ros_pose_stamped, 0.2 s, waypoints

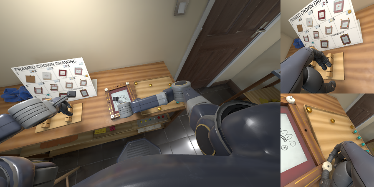R 379 -58 838, 1 0 -100, 67 -74 0, 10, tips 17 29 107, 18 64 108, 6 44 67, -10 41 60, -22 41 54. L 373 311 1001, 0 0 -100, -87 -50 0, 35, tips 15 -22 124, 24 -71 125, 7 -72 125, -10 -40 66, -21 -39 60. Base. Head -13 57. Camera 101 -14 1467, 53 -12 -84, -22 -97 0
right_pose: {position: {x: 0.3790, y: -0.0577, z: 0.8376}, orientation: {x: 0.932, y: 0.361, z: 0.005, w: 0.000}}
right_gripper: {position: 0.0103}
right_thumb: {thumb_x: 0.0172, thumb_y: 0.0288, thumb_z: 0.1067}
right_index: {index_x: 0.0176, index_y: 0.0637, index_z: 0.1081}
right_middle: {middle_x: 0.0062, middle_y: 0.0444, middle_z: 0.0665}
right_ring: {ring_x: -0.0098, ring_y: 0.0408, ring_z: 0.0596}
right_little: {little_x: -0.0216, little_y: 0.0405, little_z: 0.0536}
left_pose: {position: {x: 0.3726, y: 0.3107, z: 1.0005}, orientation: {x: 0.866, y: -0.500, z: -0.001, w: 0.001}}
left_gripper: {position: 0.0348}
left_thumb: {thumb_x: 0.0146, thumb_y: -0.0216, thumb_z: 0.1240}
left_index: {index_x: 0.0236, index_y: -0.0712, index_z: 0.1249}
left_middle: {middle_x: 0.0066, middle_y: -0.0715, middle_z: 0.1253}
left_ring: {ring_x: -0.0097, ring_y: -0.0398, ring_z: 0.0660}
left_little: {little_x: -0.0214, little_y: -0.0395, little_z: 0.0595}
base: {forward: 0.0000, left: 0.0000, turn_left: 0.000}
head: {pan: -0.227, tilt: 1.000}

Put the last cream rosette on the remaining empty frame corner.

right_pose: {position: {x: 0.3787, y: -0.0576, z: 0.8291}, orientation: {x: 0.932, y: 0.362, z: 0.005, w: 0.000}}
right_gripper: {position: 0.0061}
right_thumb: {thumb_x: 0.0169, thumb_y: 0.0305, thumb_z: 0.1056}
right_index: {index_x: 0.0188, index_y: 0.0590, index_z: 0.1065}
right_middle: {middle_x: 0.0062, middle_y: 0.0444, middle_z: 0.0666}
right_ring: {ring_x: -0.0099, ring_y: 0.0409, ring_z: 0.0596}
right_little: {little_x: -0.0214, little_y: 0.0406, little_z: 0.0534}
left_pose: {position: {x: 0.3726, y: 0.3106, z: 1.0005}, orientation: {x: 0.869, y: -0.495, z: -0.002, w: 0.004}}
left_thumb: {thumb_x: 0.0147, thumb_y: -0.0215, thumb_z: 0.1240}
left_middle: {middle_x: 0.0065, middle_y: -0.0721, middle_z: 0.1252}
left_little: {little_x: -0.0211, little_y: -0.0395, little_z: 0.0590}
base: {forward: -0.0002, left: 0.0005, turn_left: 0.000}
head: {pan: -0.225, tilt: 0.999}
